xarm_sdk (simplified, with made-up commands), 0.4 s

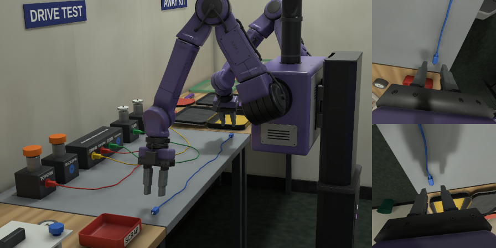R 384 -385 67, 2 -39 -92, 100 5 0, 34. L 349 375 63, -1 26 -97, -100 -3 0, 34. Base. Camera -281 1586 622, 39 -89 -26, -92 -39 -3
right.set_servo_cartesian([383.8, -385.4, 67.4, -180.0, 22.9, 93.1])
right.set_gripper_position(306)
left.set_servo_cartesian([349.4, 375.3, 63.3, 179.7, 15.0, -88.5])
left.set_gripper_position(306)
base.move(0.0, 0.0, 0.0)

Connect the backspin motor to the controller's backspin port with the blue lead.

right.set_servo_cartesian([376.4, -391.2, 63.0, -180.1, 23.1, 91.6])
left.set_servo_cartesian([345.0, 379.6, 60.4, 179.7, 15.0, -88.0])
